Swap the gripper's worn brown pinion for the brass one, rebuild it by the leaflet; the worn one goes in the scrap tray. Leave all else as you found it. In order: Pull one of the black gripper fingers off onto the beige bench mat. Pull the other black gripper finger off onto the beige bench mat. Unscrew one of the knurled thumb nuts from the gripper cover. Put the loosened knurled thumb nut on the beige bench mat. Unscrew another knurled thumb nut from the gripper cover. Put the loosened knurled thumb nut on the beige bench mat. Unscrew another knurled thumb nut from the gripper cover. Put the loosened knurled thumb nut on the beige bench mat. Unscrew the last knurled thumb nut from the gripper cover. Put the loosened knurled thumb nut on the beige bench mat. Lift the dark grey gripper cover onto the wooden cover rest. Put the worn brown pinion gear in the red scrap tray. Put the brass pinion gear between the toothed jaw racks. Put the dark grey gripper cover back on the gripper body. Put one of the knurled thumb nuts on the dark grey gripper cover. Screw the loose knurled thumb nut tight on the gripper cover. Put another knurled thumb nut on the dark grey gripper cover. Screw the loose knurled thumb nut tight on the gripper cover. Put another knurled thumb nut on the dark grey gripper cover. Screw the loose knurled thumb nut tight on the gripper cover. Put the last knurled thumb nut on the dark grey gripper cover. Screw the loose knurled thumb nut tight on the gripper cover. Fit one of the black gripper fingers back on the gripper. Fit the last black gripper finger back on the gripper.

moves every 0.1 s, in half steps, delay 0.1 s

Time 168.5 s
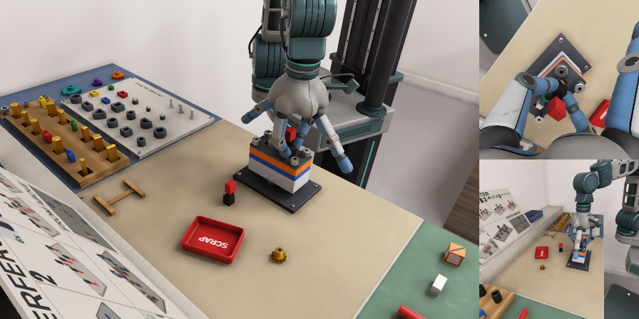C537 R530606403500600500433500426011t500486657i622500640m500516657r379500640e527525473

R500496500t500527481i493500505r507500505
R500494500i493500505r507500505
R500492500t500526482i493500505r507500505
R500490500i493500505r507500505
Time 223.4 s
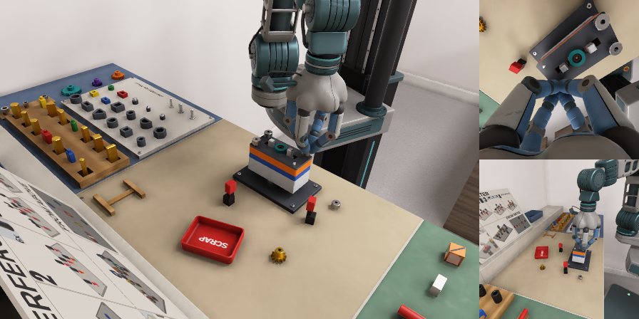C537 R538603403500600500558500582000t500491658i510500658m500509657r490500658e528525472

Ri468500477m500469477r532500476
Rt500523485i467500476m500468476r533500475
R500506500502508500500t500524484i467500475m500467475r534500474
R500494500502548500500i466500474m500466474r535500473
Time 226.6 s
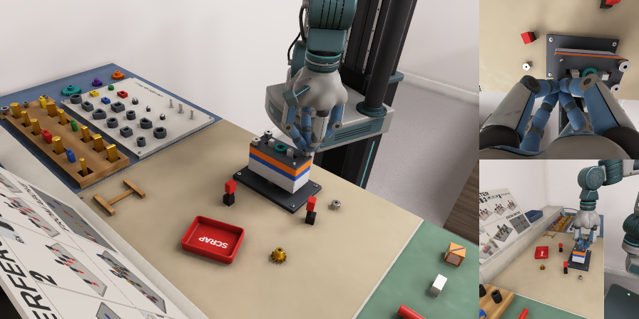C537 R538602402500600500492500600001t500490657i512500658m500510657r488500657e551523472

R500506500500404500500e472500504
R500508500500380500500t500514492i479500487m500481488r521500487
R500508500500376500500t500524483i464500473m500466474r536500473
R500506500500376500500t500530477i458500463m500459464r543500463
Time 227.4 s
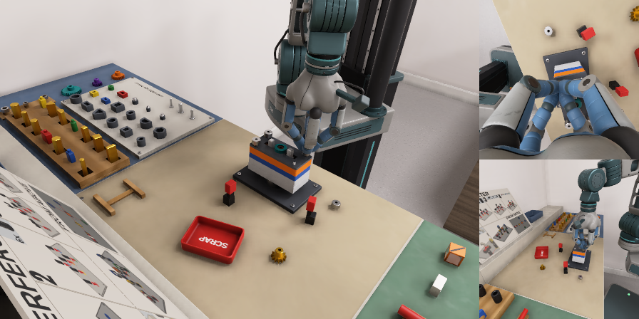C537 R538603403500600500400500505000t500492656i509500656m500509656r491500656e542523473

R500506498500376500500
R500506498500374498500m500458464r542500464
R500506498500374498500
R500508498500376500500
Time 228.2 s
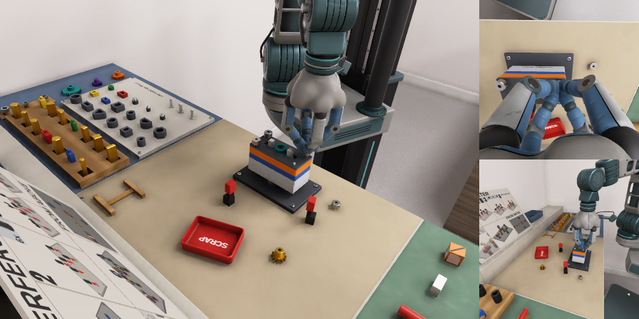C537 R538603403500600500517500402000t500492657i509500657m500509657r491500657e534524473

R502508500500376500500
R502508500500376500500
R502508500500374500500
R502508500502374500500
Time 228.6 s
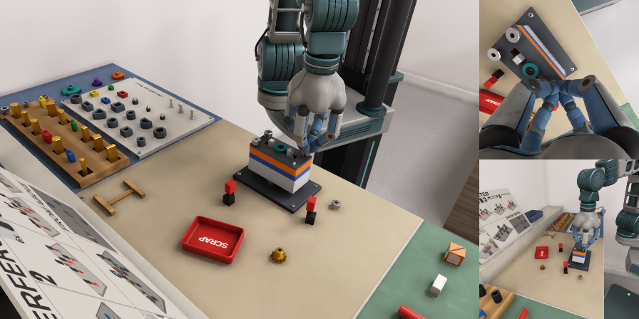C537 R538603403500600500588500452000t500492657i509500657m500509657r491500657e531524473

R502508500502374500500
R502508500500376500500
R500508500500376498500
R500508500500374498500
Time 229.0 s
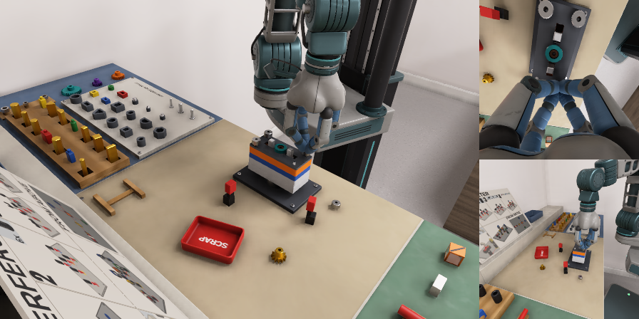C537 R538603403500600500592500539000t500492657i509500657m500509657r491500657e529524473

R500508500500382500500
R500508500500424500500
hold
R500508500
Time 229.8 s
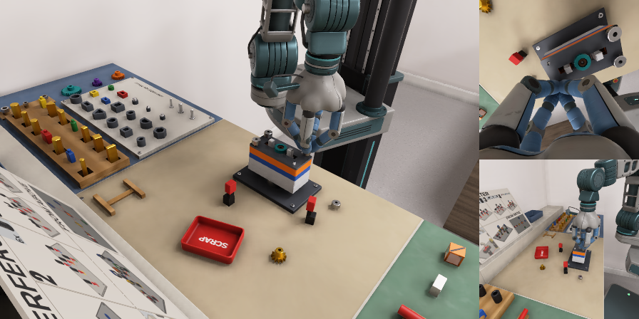C537 R538603403500600500540500592000t500492657i509500657m500509657r491500657e528525473

R500478500500618500500i458500464
R500490502500622500500i458500464
R500502500502622500500
R500502500502622500500
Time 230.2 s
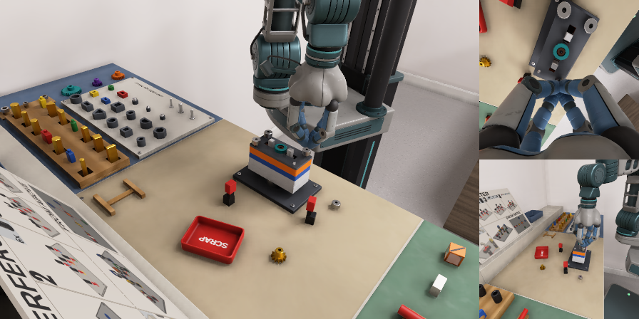C537 R538600403500600500593500537000t500492657i510500657m500508657r490500657e529524474

R500500500500622500500
R500500500500622500500
R500502500500622500500
R500502500502622500500t500525482i464500471m500465472r537500471
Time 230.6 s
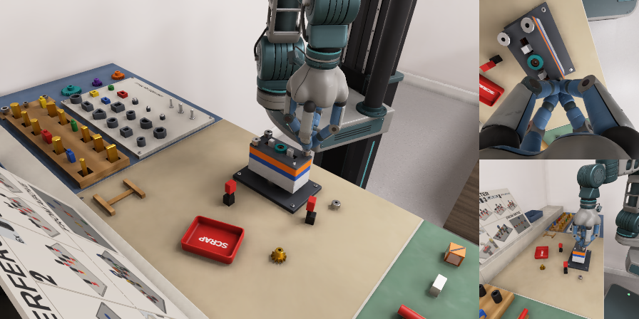C537 R538600402500600500587500451000t500492657i510500657m500508657r490500657e531524474

R500500500502622500500t500520487i471500479m500472480r529500479
R500500500500622500500t500514492i479500487m500480487r521500487
R500502502500622502500t500508496i488500493m500489493r512500493
R500502502500622500500t500502499i497500498m500498498r503500498
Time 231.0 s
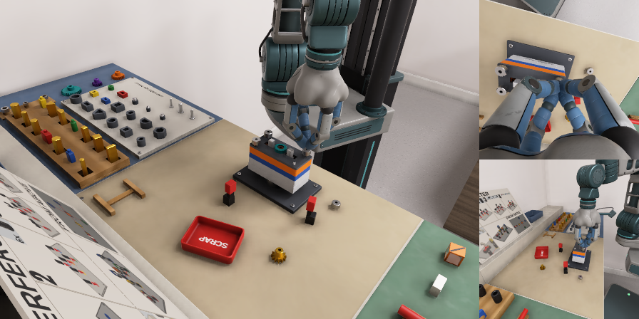C537 R538601402500600500516500401000t500492657i510500657m500509657r490500657e534524473

R500500500500622500500
R500500500500622500500
R500500500500622500500t500503498i496500497
R500502500500624500500
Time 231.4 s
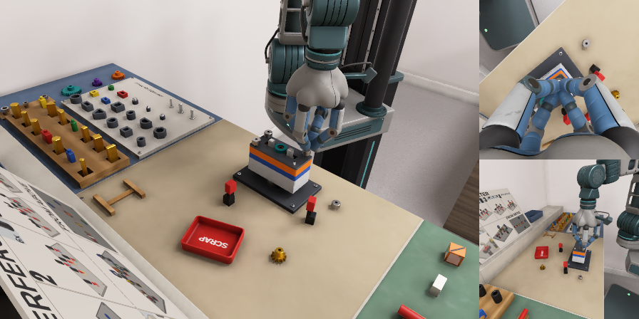C537 R538601403500600500433500426001t500490658i512500658m500511657r488500658e537523474

R500502500500624500500
R500500500500622500500
R500500500500622502500
R500500500500622502500
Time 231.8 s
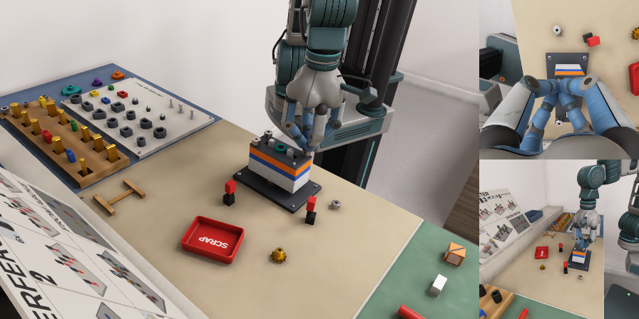C537 R538601402501600500400501506001t500490657i512500657m500511657r488500658e542523473

R500502500500622500500r504500497
R500500500500622500500t500503498
R500500500500622500500
R502502500500614502500
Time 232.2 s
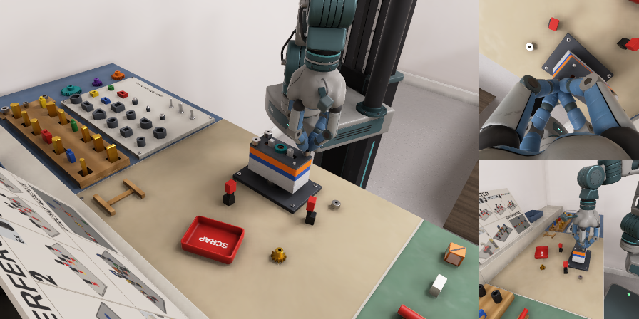C537 R538601402501600500443500582001t500490657i512500657m500510657r488500657e547523473

R500512502500572502500
R500518500500518500500
R500514500500454500500
R500508500500404500500t500508496i488500494m500489494r512500494
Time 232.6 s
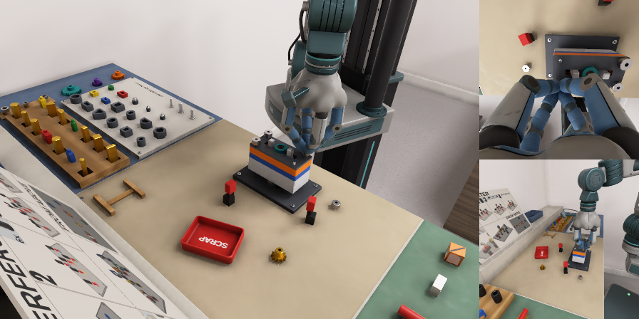C537 R538603402500600500492500600001t500490657i512500657m500510657r488500657e551523472

R498508500500380500500t500519488i472500481m500472481r529500481
R498506500500376500500t500529479i459500466m500460466r541500466
R500506500500376500500t500529479i459500465m500459465r542500465
R500506498502374500500r541500465
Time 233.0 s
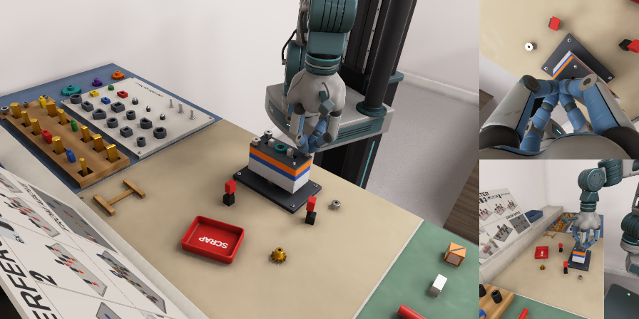C537 R538603403500600500433500574000t500491656i510500656m500510656r490500656e546523473

R500506498502374500500t500530479i459500465
R500506498500376498500m500458465
R500506498500376498500
R500508498500374500500r541500465
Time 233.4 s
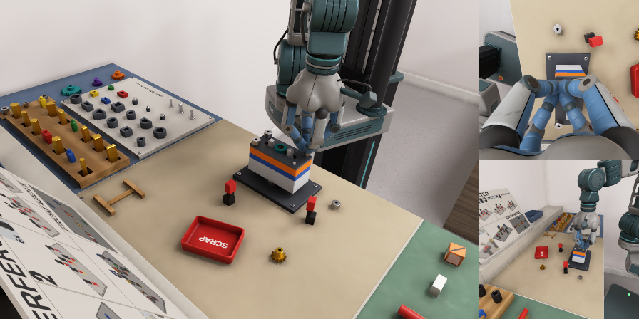C537 R538603403500600500401500483000t500491656i510500656m500509656r491500656e541523473

R500508498500374500500i458500465m500458464
R500508498500374498500t500531478r542500464
R500508498502374500500
R502508498502376500500i458500464
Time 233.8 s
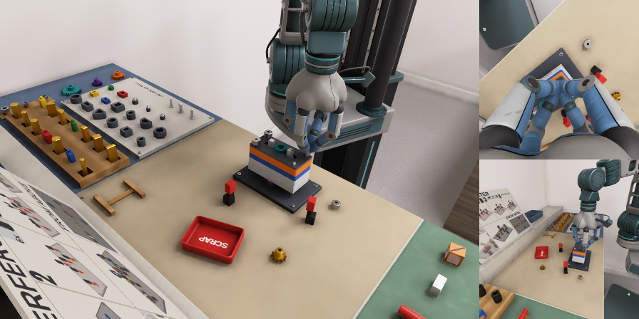C537 R538603403500600500452500412000t500491657i509500657m500509657r491500657e537523473

R502508498500376500500
R502508498500374500500
R502508498500374500500
R502508498500374500500
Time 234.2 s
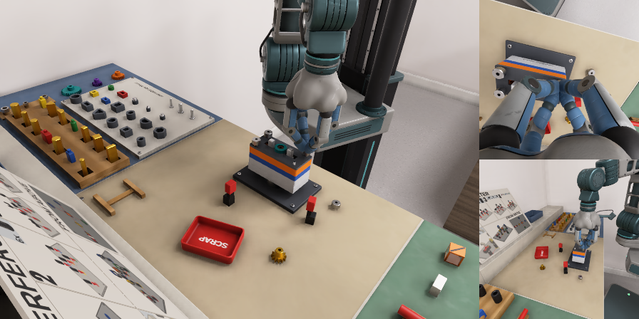C537 R538603403500600500539500408000t500491657i509500657m500509657r491500657e533524473

R502508500500374500500
R502508500500376500500
R502508500500376500500
R502508500500374500500
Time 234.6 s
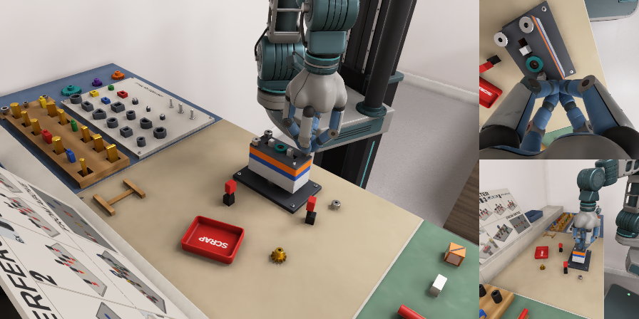C537 R538603403500600500596500473000t500491657i509500657m500509657r491500657e531524473

R502508500500374500500
R500508500500374500500
R500508500500376500500
R500508500500384500500
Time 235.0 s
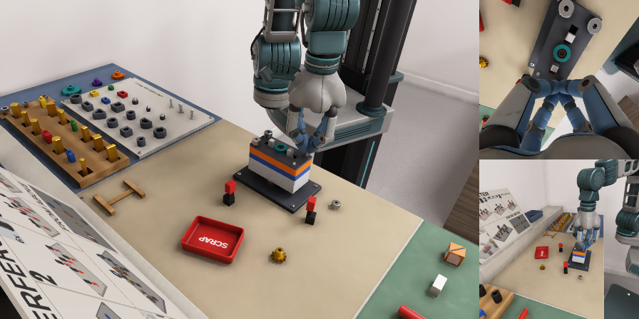C537 R538603402500600500581500558000t500491657i509500657m500509657r491500657e529525473

R500508500500424500500
hold
hold
hold
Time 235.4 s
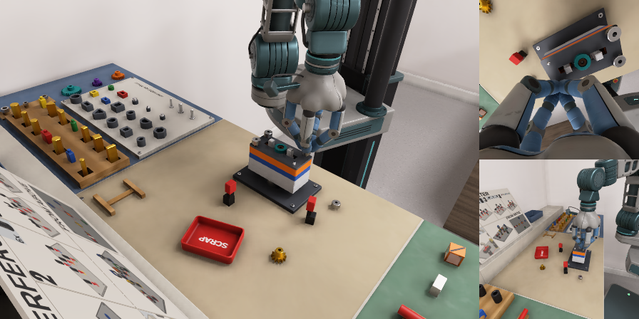C537 R538603403500600500539500592000t500491657i509500657m500509657r491500657e528525473

R500494500500546500500
R500480500502592500500
R500478500500614500500m500458463
R500488502500618500500
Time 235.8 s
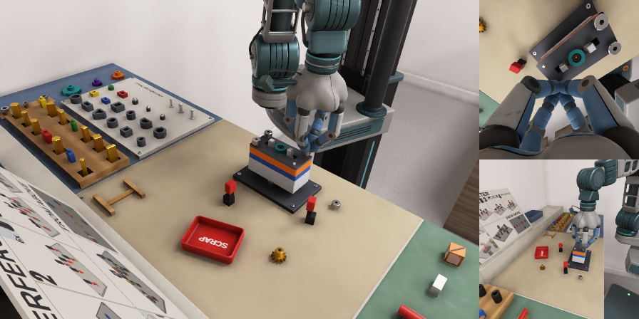C537 R538603402500600500558500581000t500492657i509500657m500509657r491500657e529525473

R500502500500618500500
R500502498500616500500
R500500500500616500500
R500500502502616500500
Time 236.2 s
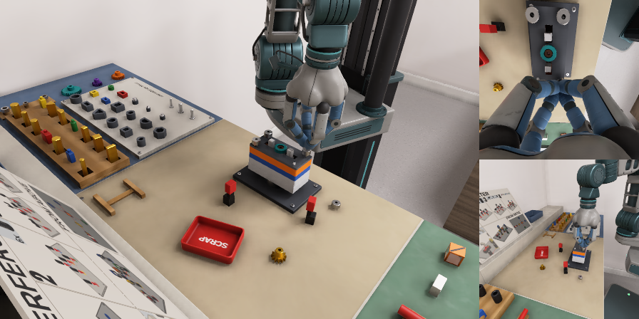C537 R538600402500600500600500499000t500492657i509500657m500508657r491500657e530524473

R500502500502618500500
R500502500500618500500t500525482i464500471m500465471r536500471
R500500500500616500500t500520487i471500479m500472479r529500479
R500500500500616500500t500514491i480500486m500480486r521500486
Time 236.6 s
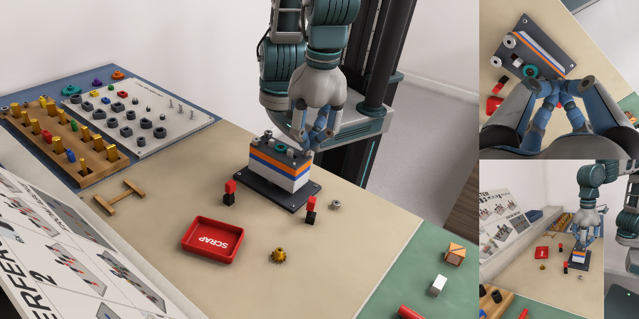C537 R538601402500600500564500423000t500492657i509500657m500508657r491500657e532524473

R500502500502616500500t500508496i488500493m500489493r512500493
R500502502500616500500t500502499i497500498m500497498r503500498
R500500502500618500500i497500498m500497498
R500500500500618500500
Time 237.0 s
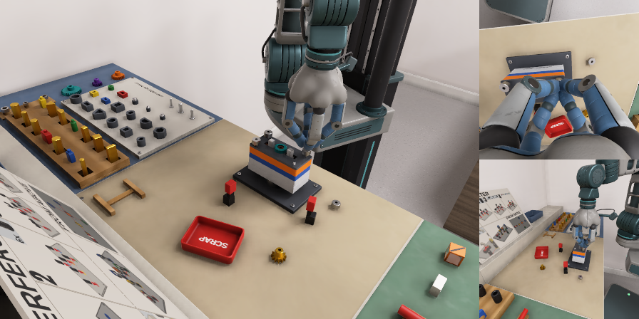C537 R538601402500600500485500401000t500491658i511500657m500510657r489500658e535524474

R500500500500616500500t500503498
R500502500500616500500
R500502500502616500500
R500500500502618500500r504500497
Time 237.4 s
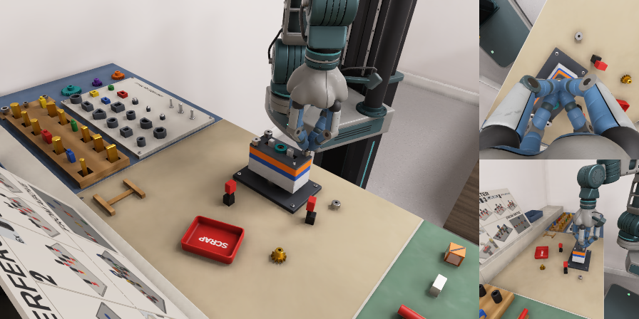C537 R538601403500600500415500447002t500490657i512500658m500511657r488500658e539523474

R500500500500618502500
R500500502500616502500
R500502500500616502500
R500502500500616500500i496500498
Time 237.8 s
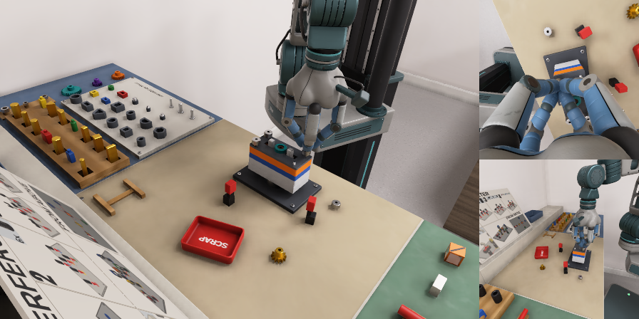C537 R538601403500600500404500529001t500490657i512500657m500511657r488500657e544523473

R500500500500616500500e518500499
R500502500500610502500
R500510500500570502500
R502518500500518500500
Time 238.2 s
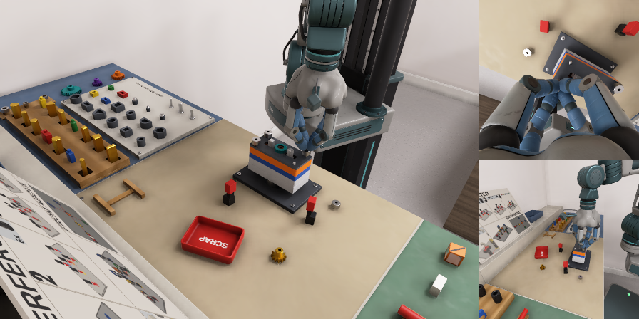C537 R538601402500600500458500591001t500490657i512500658m500511657r488500657e548523472

R498514500500456500500
R498508500500408500500t500508496i488500494m500489494r512500494
R498508500500386500500t500519488i472500481m500473482r529500481
R498508500500382500500t500529479i459500465m500460466r541500466
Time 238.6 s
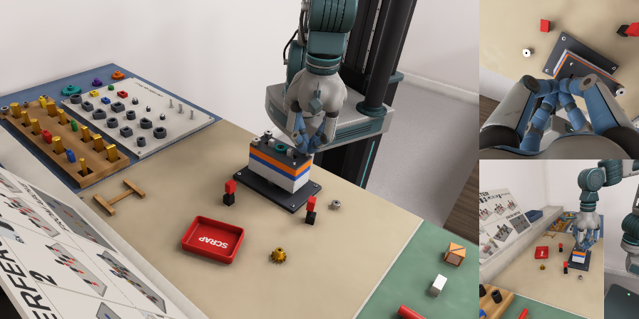C537 R538603403500600500440500580001t500490657i512500657m500510657r488500657e547523472

R500506498500380498500t500530478i459500463m500459464r542500464
R500506498500380498500i459500465r541500465
R500506498500380500500
R500506498500380500500m500459465
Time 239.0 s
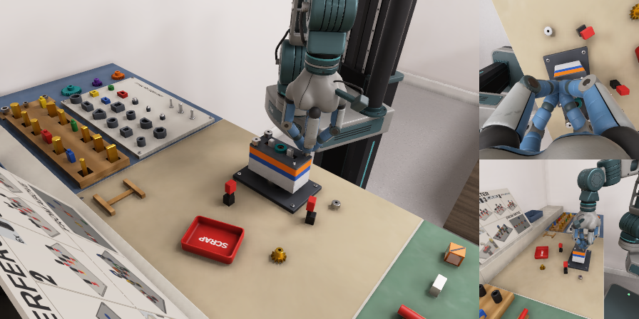C537 R538603403500600500400500507000t500491656i509500656m500509656r491500656e542523473

R500506498500380500500r541500465
R500508498500380498500t500531479i459500465m500458465
R500508498502380500500r542500465
R500508498502380500500m500458464
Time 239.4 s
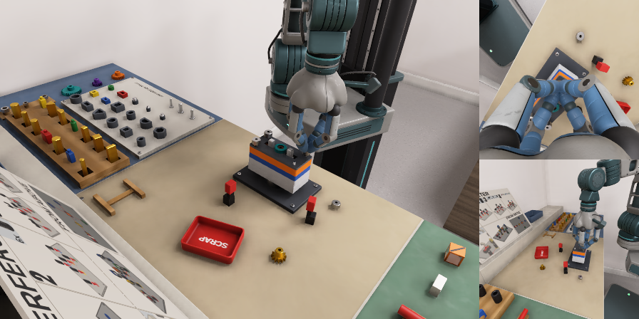C537 R538603403500600500422500437000t500491656i509500656m500509656r491500656e538523473

R500508498500380500500t500531478r542500464
R502508498500380498500
R502508498500382500500
R502508498500380500500
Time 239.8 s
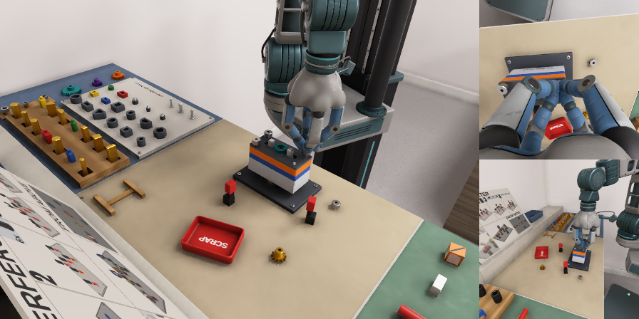C537 R538603403500600500507500400000t500492657i509500657m500509657r491500657e534524473

R500508500500380500500
R500508500500380500500
R500508500500380500500
R500508500500380500500
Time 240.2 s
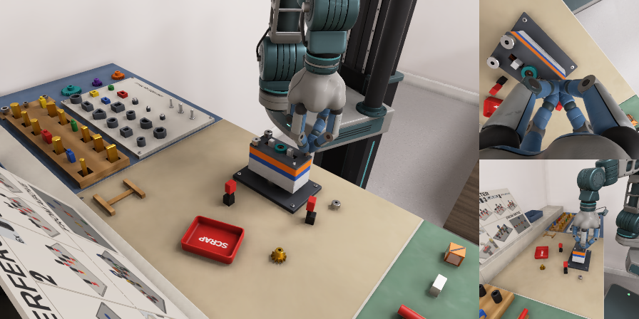C537 R538603403500600500580500440000t500492657i509500657m500509657r491500657e532524473

R500508500502382500500
R502508500502382500500
R502508500500380500500
R500508500500380498500
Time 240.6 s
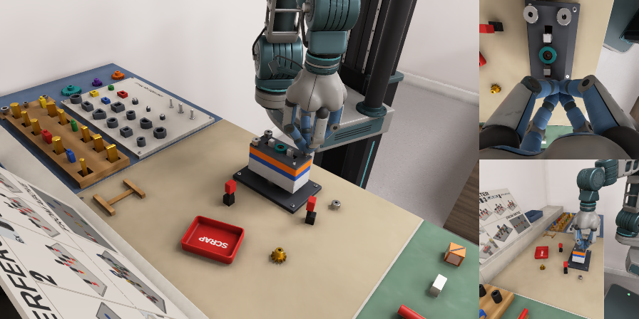C537 R538603403500600500598500521000t500492657i509500657m500509657r491500657e530524473

R500508500500380498500
R500508500500388500500
R502508500500428500500
hold
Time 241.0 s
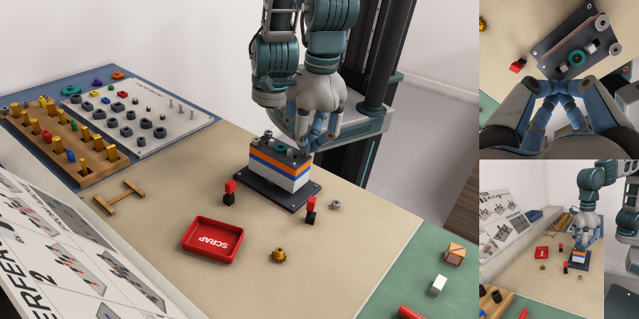C537 R538603402500600500549500587000t500492657i509500657m500509657r491500657e528525473

R500508500502492500500
hold
hold
R500500500500500500500t500529480i461500468m500460467r540500467
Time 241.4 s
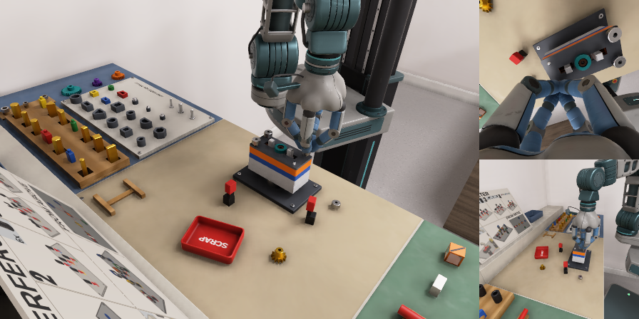C537 R538603402500600500538500592000t500492657i509500657m500509657r491500657e528525472

R500496500500508500500t500526482i464500472m500464471r536500471
R500496500500548500500t500518488i474500481m500474481r527500481
R500502502500586500500t500501496i494500494m500494494r506500494
R500506502500568500500t500490500i509500500m500509500r491500500
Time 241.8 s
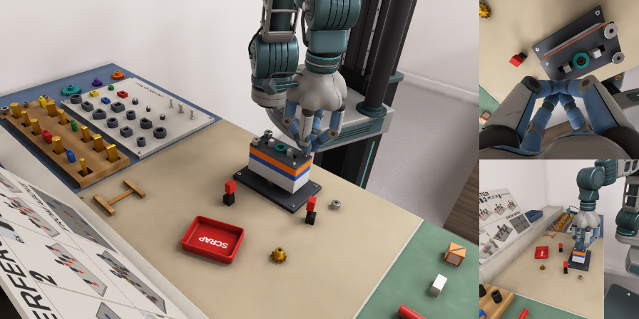C537 R538602402500600500551500586000t500492657i510500657m500509657r490500657e528525473

R500508500500528500500t500489501i510500501m500511501r490500501
R500510500r492500501
R500512500
R500512500
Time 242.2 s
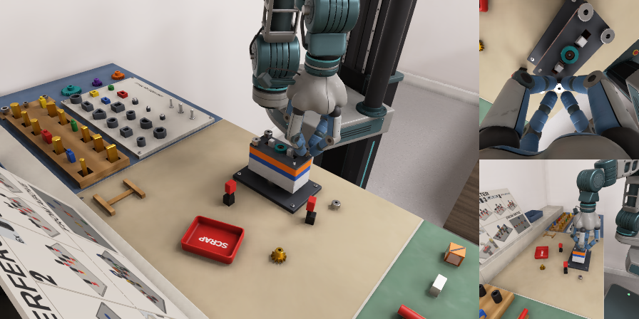C537 R538604402500600500575500566018t500481657i519500657m500518657r482500657e529525473

R500510500t500505500i495500500m500495500r505500500
R500506500r505500500
Rt500506500i494500500m500495500r505500500
Rt500502499i497500499m500498499r502500499
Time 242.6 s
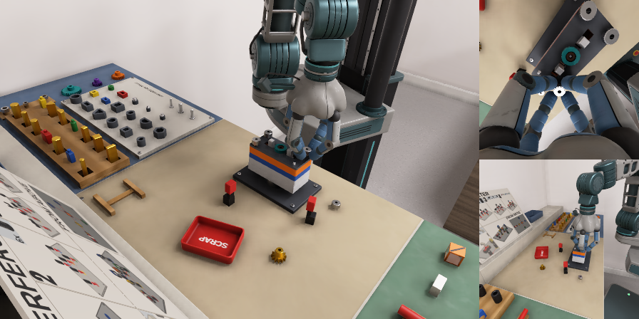C537 R538606402500600500574500567015t500483658i518500658m500517658r483500658e529525472

Rt500505497i493500496m500493496r506500496
Rt500507496i489500494m500489494r510500495
Rm500490495
R500498500t500506497i490500495r509500496
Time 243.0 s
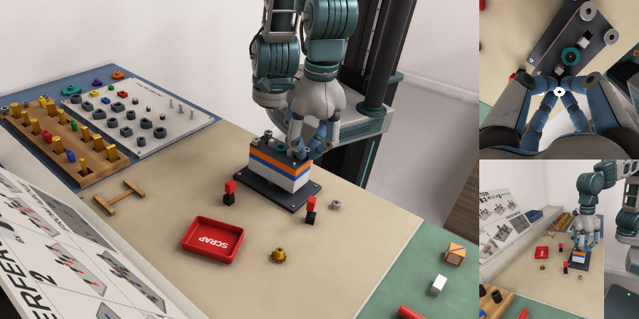C537 R538606403500600500574500567013t500484658i517500658m500516658r484500657e529525472

R500494500
R500490500
R500486500
R500482500
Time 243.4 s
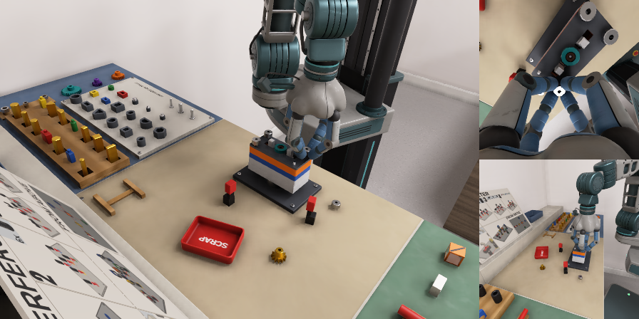C537 R538606403500600501574500567013t500484658i516500658m500516658r484500657e529525472

R500480500
R500492502
R500498500
hold
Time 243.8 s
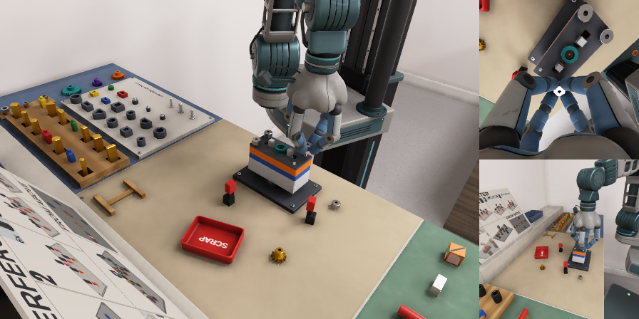C537 R538603402500600500574500567013t500484657i516500658m500516658r484500657e529525473

hold
R500480500500506500500
R500458500500516500500
R500434500500528500500
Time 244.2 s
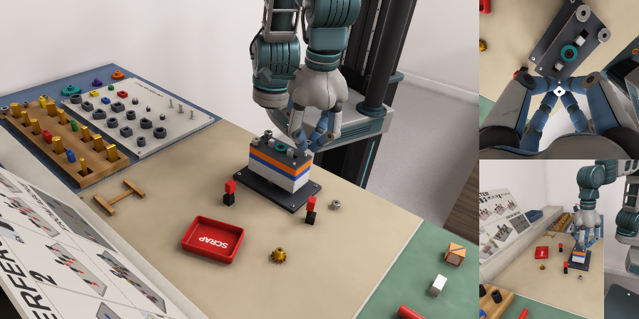C537 R538600402500600500576500564013t500484657i516500658m500516658r484500657e529525473

R500418500500538500500
R500400500500548500500
R500390500502552500500
R500390500502552500500
